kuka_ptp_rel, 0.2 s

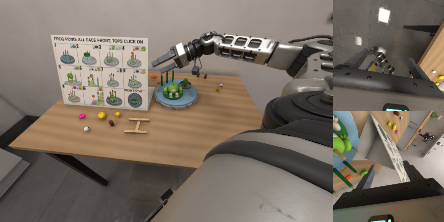R joints 70 86 -74 98 -36 44 -18, 489 -331 170, 56 71 -43, -33 67 67, 80. L joints 100 71 -90 116 -83 97 -91, 380 310 133, 0 0 -100, 70 -71 0, 110. Torso joints 331. Base. Head -40 47. Camera 102 -51 405, 53 -44 -73, -64 -77 0

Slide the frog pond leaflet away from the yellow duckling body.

R: PTP_REL {A1 -4.21, A2 0.03, A3 0.26, A4 -0.43, A5 13.14, A6 -3.25, A7 -22.21}
